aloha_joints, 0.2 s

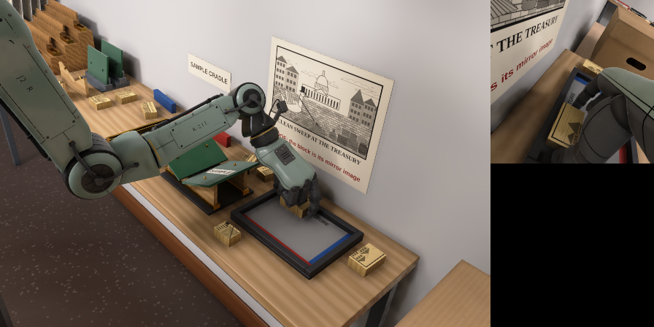R joints 37 14 91 -35 -89 81, 450 -423 30, 16 -9 -98, -49 -87 0, 49, tips 19 10 149, 20 101 150, 8 54 75, -13 52 68. Torso joints 612. Base. Camera -346 -540 646, 80 25 -55, 32 -95 5
[0.647, 0.242, 1.588, -0.618, -1.556, 1.421, 0.42, 0.019, 0.010, 0.149, 0.020, 0.101, 0.150, 0.008, 0.054, 0.075, -0.013, 0.052, 0.068, 0.612, 0.000, 0.000, 0.000]

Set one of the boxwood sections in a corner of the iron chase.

[0.651, 0.240, 1.594, -0.608, -1.558, 1.418, 0.42, 0.019, 0.010, 0.149, 0.020, 0.102, 0.150, 0.008, 0.052, 0.084, -0.013, 0.051, 0.074, 0.612, 0.000, 0.000, 0.000]
